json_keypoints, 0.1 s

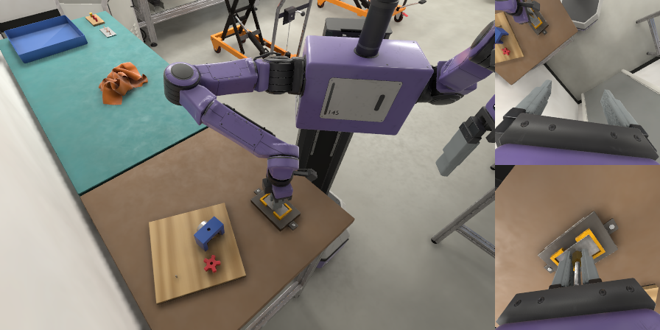R 361 -217 44, 0 0 -100, 95 32 0, 19. L 530 63 460, 0 0 -100, 0 100 0, 94. Base. Camera 825 -265 787, -63 -6 -78, -10 100 1
{"right": {"points": [361.5, -217.2, 164.1, 343.0, -223.0, 44.1, 379.8, -210.5, 44.1]}, "left": {"points": [530.0, 63.0, 579.8, 530.0, 120.0, 459.8, 530.0, 6.0, 459.8]}, "base": [0.0, 0.0, 0.000]}

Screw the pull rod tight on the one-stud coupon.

{"right": {"points": [361.4, -216.1, 164.8, 336.4, -225.2, 44.8, 386.5, -208.3, 44.8]}, "left": {"points": [529.8, 63.1, 579.8, 529.9, 120.1, 459.8, 529.9, 6.1, 459.8]}}
